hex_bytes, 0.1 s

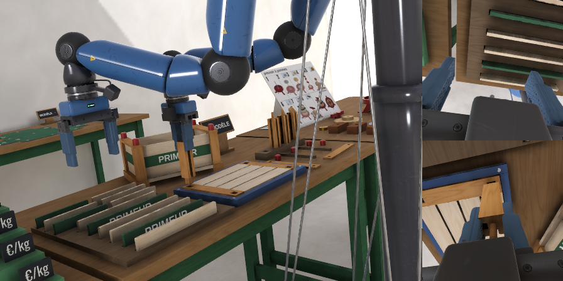R -107 254 1285, 1 100 0, -73 0 69, 27. L -281 194 1001, 0 100 0, 69 0 73, 94. Base. Camera 383, -2 19 98, 99 13 0

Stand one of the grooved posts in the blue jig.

7FF7FB8208007FF7F5FD0800800800800800800000800800800
